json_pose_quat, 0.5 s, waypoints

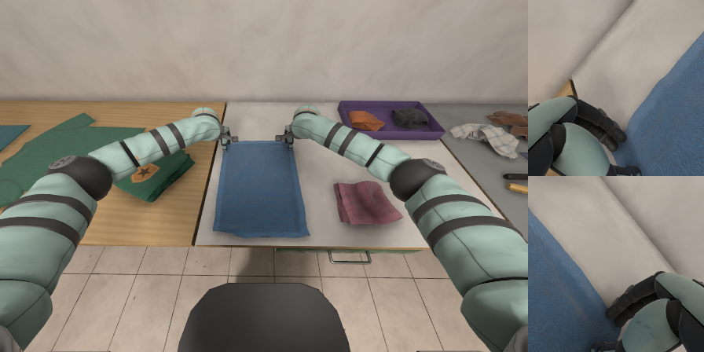R 665 -98 835, 0 0 -100, 100 10 0, 27, tips 13 20 105, 17 59 106, 3 60 105. L 657 146 835, 0 0 -100, -100 4 0, 27, tips 12 -20 104, 18 -59 105, 4 -59 105. Base. Head 0 45. Camera 155 0 1328, 58 0 -81, 0 -100 0
{"right": {"position": [0.665, -0.098, 0.835], "rotation": [0.000, -0.671, -0.741, 0.000], "gripper": 0.027, "thumb": [0.013, 0.020, 0.105], "index": [0.017, 0.059, 0.106], "middle": [0.003, 0.060, 0.105]}, "left": {"position": [0.657, 0.146, 0.835], "rotation": [0.001, -0.692, 0.722, 0.000], "gripper": 0.027, "thumb": [0.012, -0.020, 0.104], "index": [0.018, -0.059, 0.105], "middle": [0.004, -0.059, 0.105]}, "base": [0.000, 0.000, 0.000], "head": [-0.001, 0.787]}

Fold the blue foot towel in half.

{"right": {"position": [0.661, -0.099, 0.833], "rotation": [-0.003, -0.669, -0.743, -0.005], "gripper": 0.011, "thumb": [0.013, 0.028, 0.105], "index": [0.017, 0.047, 0.106], "middle": [0.003, 0.050, 0.106]}, "left": {"position": [0.654, 0.147, 0.833], "rotation": [0.000, -0.693, 0.721, -0.003], "gripper": 0.012, "thumb": [0.013, -0.027, 0.105], "index": [0.018, -0.051, 0.105], "middle": [0.004, -0.050, 0.105]}, "head": [-0.002, 0.788]}
